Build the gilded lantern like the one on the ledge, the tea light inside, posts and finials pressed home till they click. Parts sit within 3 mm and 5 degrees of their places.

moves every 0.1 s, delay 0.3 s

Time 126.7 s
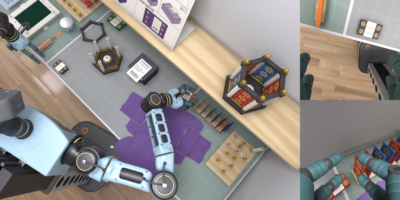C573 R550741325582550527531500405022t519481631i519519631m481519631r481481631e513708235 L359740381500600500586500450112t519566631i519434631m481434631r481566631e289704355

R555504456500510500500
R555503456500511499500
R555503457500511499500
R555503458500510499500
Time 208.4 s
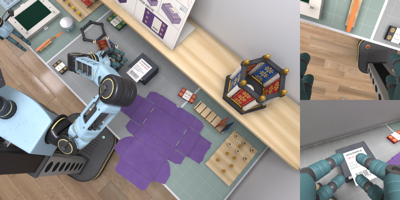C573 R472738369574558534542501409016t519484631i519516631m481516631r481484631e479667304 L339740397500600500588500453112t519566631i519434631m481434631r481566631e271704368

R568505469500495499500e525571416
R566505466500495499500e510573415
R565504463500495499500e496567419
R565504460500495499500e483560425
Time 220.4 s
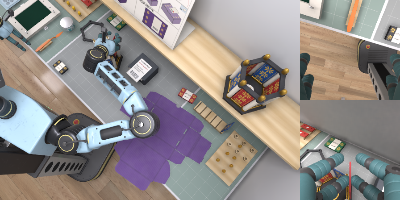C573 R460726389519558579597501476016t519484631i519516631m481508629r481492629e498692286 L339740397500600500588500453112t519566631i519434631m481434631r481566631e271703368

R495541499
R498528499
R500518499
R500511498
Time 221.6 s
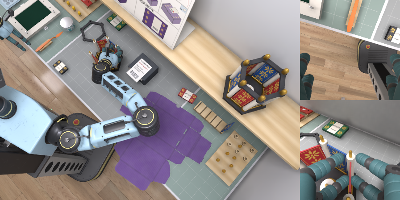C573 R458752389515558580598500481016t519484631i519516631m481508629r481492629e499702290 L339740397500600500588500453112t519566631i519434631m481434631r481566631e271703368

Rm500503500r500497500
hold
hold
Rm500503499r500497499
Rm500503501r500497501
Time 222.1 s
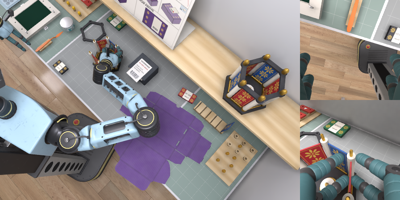C573 R458753389514558580598500482016t519484631i519516631m481509629r481491629e499702289 L339740397500600500588500453112t519566631i519434631m481434631r481566631e271703368

Rm500502502
Rm500499501r500500501
Rm500499501r500501501
Rm500500501r500501501
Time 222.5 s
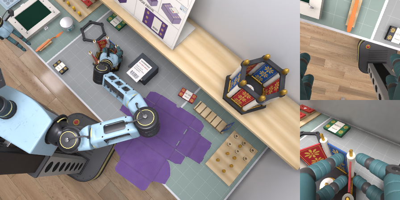C573 R458753389514558580598500482016t519484631i519516631m481512629r481488629e499702289 L339740397500600500588500453112t519566631i519434631m481434631r481566631e271703368

Rr500500501
hold
hold
hold
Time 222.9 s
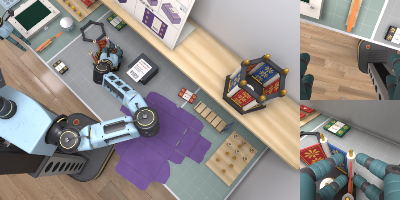C573 R458753389514558580598500482016t519484631i519516631m481512630r481488630e499702289 L339740397500600500588500453112t519566631i519434631m481434631r481566631e271703368

R500497499m500504500r500496500
R500493498
R499485496
R500477494e500488493
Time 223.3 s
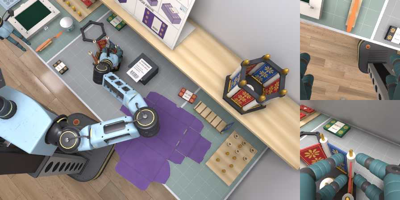C573 R458753389514558580598500482016t519484631i519516631m481513631r481488631e499702289 L339740397500600500588500453112t519566631i519434631m481434631r481566631e271703368

R503469491e499485489
R510464489500501500500
R525466483501504500500
R540471478501506500500
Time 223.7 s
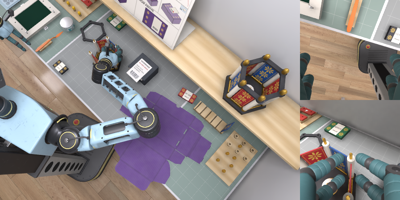C573 R458748388514558580598501482016t519484631i519516631m481516631r481484631e499701288 L339740397500600500588500453112t519566631i519434631m481434631r481566631e271703368

R553481473501508500500
R559488470501508500500
R561495467501508500500
R560499464501508499500
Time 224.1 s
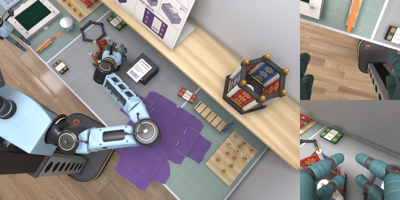C573 R469737382518557580597501477016t519484631i519516631m481516631r481484631e500698274 L339741397500600500588500453112t519566631i519434631m481434631r481566631e271703368

R559502462500508499500
R558503460500508499500
R557504459500508500500
R556505459500508500500e478521458
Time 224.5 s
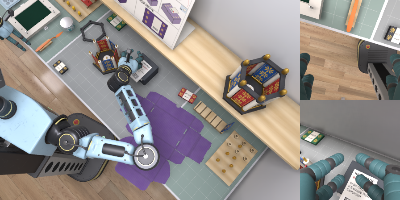C573 R489736371525556579595501469016t519484631i519516631m481516631r481484631e497705254 L339740397500600500588500453112t519566631i519434631m481434631r481566631e271703368

R556505458501508499500e477520462
R555505458501507499500e477520466 Le500500501
R555506457501507499500e477517471
R555505457500507499500e479513475
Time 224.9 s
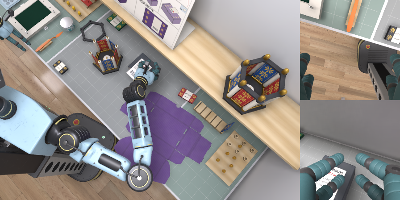C573 R505737359531556577592501462016t519484631i519516631m481516631r481484631e492710242 L339740397500600500588500453112t519566631i519434631m481434631r481566631e271703368

R555506457500508499500e482510481
R555505457500508500500e485508485
R555505457500508500500e487506487
R555504457501507499500e490504491
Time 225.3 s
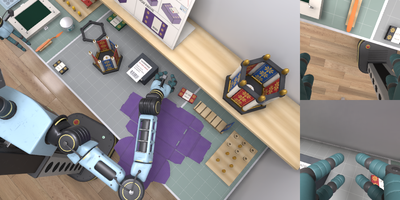C573 R526739344538555574589500454016t519484631i519516631m481516631r481484631e483717230 L339740397500600500588500453112t519566631i519434631m481434631r481566631e271704368

R555504457501507499500e493504494
R555504457501508499500e496504497
R555504458500508499500
R555505458500508499500
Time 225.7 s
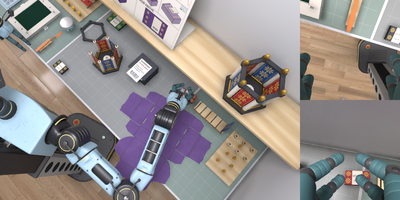C573 R545741330544555571585501447016t519484631i519516631m481516631r481484631e480719226 L339740397500600500588500453112t519566631i519434631m481434631r481566631e271704368

R555505458500508499500
R555504457500508499500e508500508
R555504457500508499500e510501511
R555504458500507499500e512500514
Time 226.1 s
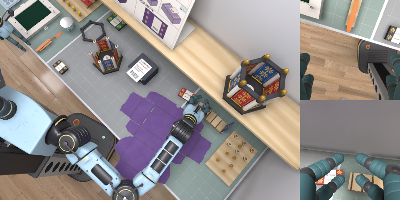C573 R563743316550554568580501440016t519484631i519516631m481516631r481484631e480719227 L339740397500600500588500453112t519566631i519434631m481434631r481566631e271704368

R553504460500507499500e515497517
R550505462500507499500
R540504469
R530503476500504499500
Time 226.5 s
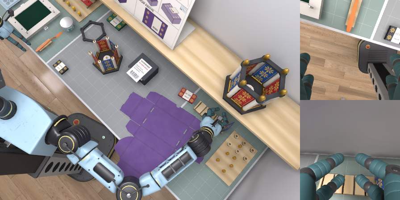C573 R579745304554554564576501435016t519484631i519516631m481516631r481484631e483719230 L339740397500600500588500453112t519566631i519434631m481434631r481566631e271704368

R517500486
R508499493
hold
hold
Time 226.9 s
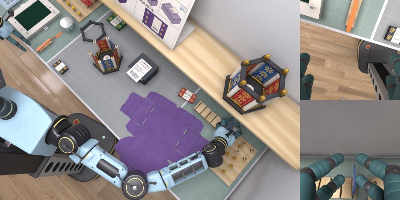C573 R593746294558553562573501431016t519484631i519516631m481516631r481484631e488717236 L339740397500600500588500453112t519566631i519434631m481434631r481566631e271703368

R499499500
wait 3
R497498501
hold
hold
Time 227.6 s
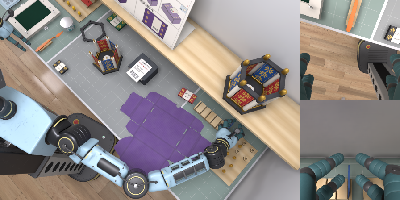C573 R594746293559553561572500431016t519484631i519516631m481516631r481484631e489716237 L339740397500600500588500453112t519566631i519434631m481434631r481566631e271703368

hold
hold
R501507502
R503514505
R504518507
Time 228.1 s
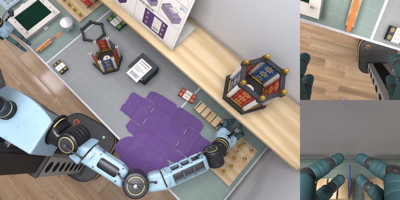C573 R594746294559553561572500431016t519484631i519516631m481516631r481484631e488717237 L339740397500600500588500453112t519566631i519434631m481434631r481566631e271703368

R503517505
R502513503
R500509501
R499506501
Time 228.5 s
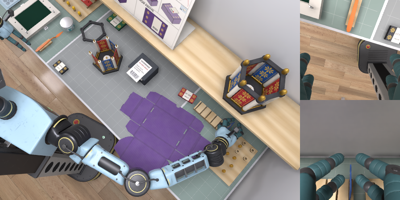C573 R595751296559553561572500431016t519484631i519516631m481516631r481484631e490716239 L339740397500600500588500453112t519566631i519434631m481434631r481566631e271703368

R498504502
hold
hold
R498499500
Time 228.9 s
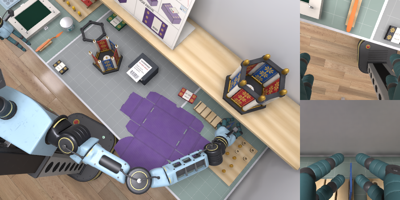C573 R595754296559553561572500431016t519484631i519516631m481516631r481484631e490716239 L339740397500600500588500453112t519566631i519434631m481434631r481566631e271703368

hold
hold
hold
Rm500492498r500508498
hold
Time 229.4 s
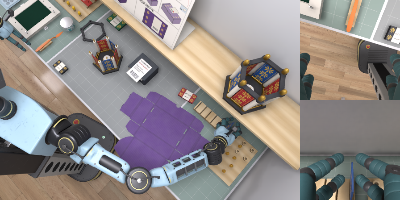C573 R595754297559553561572500431016t519484631i519516631m481516631r481484631e490716239 L339740397500600500588500453112t519566631i519434631m481434631r481566631e271703368

R499499499m500492497r500508497
Rm500493497r500507497
Rm500493497r500507497
Rm500493497r500507497
Rm500493497r500507497
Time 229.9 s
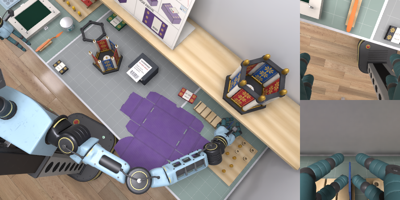C573 R595755297559553561572500431016t519484631i519516631m481510629r481491629e490716239 L339740397500600500588500453112t519566631i519434631m481434631r481566631e271703368

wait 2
R499494500
R499490499
R499484499
R499482499
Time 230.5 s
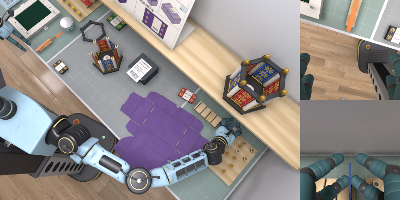C573 R595755296559553561572500431016t519484631i519516631m481508628r481493628e490716239 L339740397500600500588500453112t519566631i519434631m481434631r481566631e271703368

R499485499
hold
hold
hold
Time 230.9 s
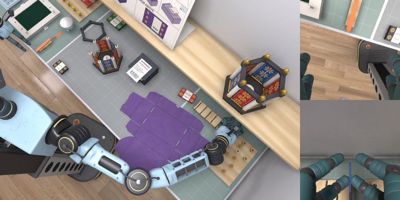C573 R595749296559553561572500431016t519484631i519516631m481508628r481493628e490715239 L339740397500600500588500453112t519566631i519434631m481434631r481566631e271703368

hold
R490498492
R481496483e483514479
R469493473e472520468
R460489471
